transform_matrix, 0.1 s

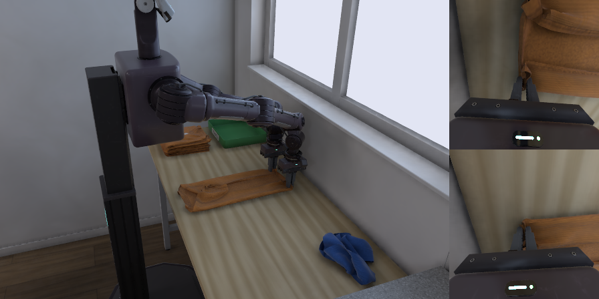R 580 -73 15, -4 0 -100, -100 -3 4, 5. L 572 75 16, -4 0 -100, -100 -4 4, 8. Base. Camera -168 -1279 892, 31 83 -45, 93 -36 -1
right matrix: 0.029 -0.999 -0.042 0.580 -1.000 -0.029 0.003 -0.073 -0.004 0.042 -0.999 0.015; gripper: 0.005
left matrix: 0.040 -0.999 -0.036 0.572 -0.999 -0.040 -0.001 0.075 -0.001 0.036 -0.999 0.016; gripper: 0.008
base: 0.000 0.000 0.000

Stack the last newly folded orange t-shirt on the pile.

right matrix: 0.029 -0.998 -0.047 0.578 -1.000 -0.029 0.002 -0.074 -0.003 0.047 -0.999 0.017; gripper: 0.004
left matrix: 0.041 -0.998 -0.040 0.571 -0.999 -0.041 0.000 0.076 -0.002 0.040 -0.999 0.017
